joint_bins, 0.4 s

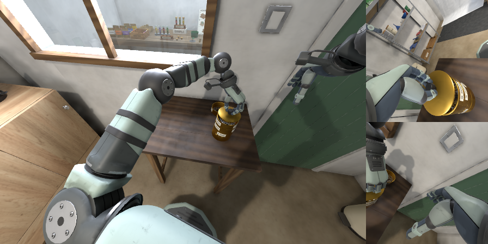R joints 161 13 33 87 43 -35 -18, 551 -157 329, 0 0 -100, 100 0 0, 81, tips 13 -10 103, 18 89 104, 3 90 105, -11 90 102. L joints 118 0 24 44 -52 -70 -43, 558 -6 179, 0 0 -100, 26 97 0, 15, tips 13 -25 104, 18 -52 105, 4 -53 105, -10 -48 102. Torso joints 628. Camera 126 31 557, 59 26 -77, 40 -92 0

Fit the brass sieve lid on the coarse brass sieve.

128 128 128 128 128 128 128 255 128 128 128 128 128 128 128 128 128 128 128 128 123 129 127 127 128 130 125 1 128 128 128 128 128 128 128 128 128 128 128 128 128
